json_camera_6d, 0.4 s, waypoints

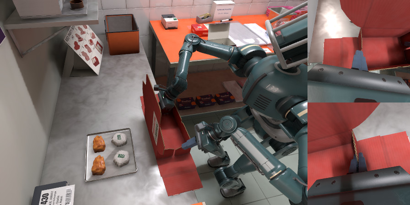R 9 48 1008, -56 65 52, -22 -72 66, 3. L 132 183 777, -69 51 52, 2 -70 71, 0. Base. Camera 1588, 3 -70 -71
{"right": {"position": [0.009, 0.048, 1.008], "rotation": [-0.802, -0.254, -0.541, -0.219, -0.717, 0.661], "gripper": 0.003}, "left": {"position": [0.132, 0.183, 0.777], "rotation": [-0.725, -0.499, -0.475, 0.019, -0.703, 0.710], "gripper": 0.000}, "base": [0.000, 0.000, 0.000]}

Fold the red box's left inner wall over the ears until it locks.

{"right": {"position": [0.008, 0.054, 1.014], "rotation": [-0.787, -0.254, -0.562, -0.222, -0.734, 0.642], "gripper": 0.000}, "left": {"position": [0.196, 0.219, 0.763], "rotation": [-0.696, -0.454, -0.556, -0.099, -0.706, 0.701], "gripper": 0.000}, "base": [0.000, 0.000, 0.000]}
